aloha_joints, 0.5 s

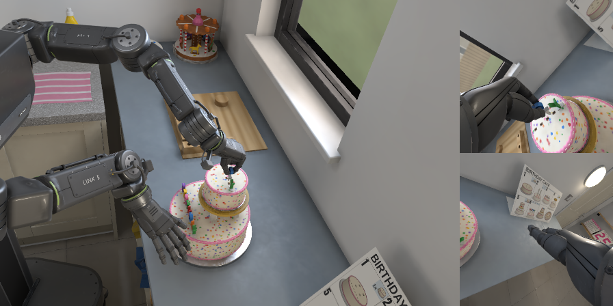R joints 111 39 -122 112 60 -73 105, 546 -180 1130, 0 0 -100, 90 -43 0, 26, tips 58 74 72, 27 109 92, 5 116 97, -17 109 93, -38 93 80. L joints 101 3 -115 57 71 -75 81, 677 53 1156, -2 15 -99, -92 -40 -5, 0, tips 13 -32 105, 13 -48 106, 5 -38 55, -8 -35 50, -18 -34 46. Torso joints 881. Base. Camera 678 -719 1909, -1 75 -67, 98 12 12
[1.766, 0.049, -2.009, 1.002, 1.245, -1.306, 1.417, 0.00, 0.013, -0.032, 0.105, 0.013, -0.048, 0.106, 0.005, -0.038, 0.055, -0.008, -0.035, 0.050, -0.018, -0.034, 0.046, 1.930, 0.685, -2.124, 1.948, 1.042, -1.277, 1.834, 0.33, 0.058, 0.074, 0.072, 0.027, 0.109, 0.092, 0.005, 0.116, 0.097, -0.017, 0.109, 0.093, -0.038, 0.093, 0.080, 0.881, 0.000, 0.000, 0.000]

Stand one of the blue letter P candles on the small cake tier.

[1.767, 0.060, -2.011, 1.019, 1.241, -1.305, 1.425, 0.00, 0.014, -0.040, 0.103, 0.014, -0.040, 0.104, 0.005, -0.038, 0.055, -0.008, -0.035, 0.049, -0.017, -0.034, 0.046, 1.930, 0.685, -2.124, 1.949, 1.041, -1.277, 1.834, 0.33, 0.058, 0.074, 0.072, 0.027, 0.109, 0.092, 0.004, 0.116, 0.098, -0.017, 0.109, 0.093, -0.038, 0.092, 0.080, 0.881, 0.000, 0.000, 0.000]
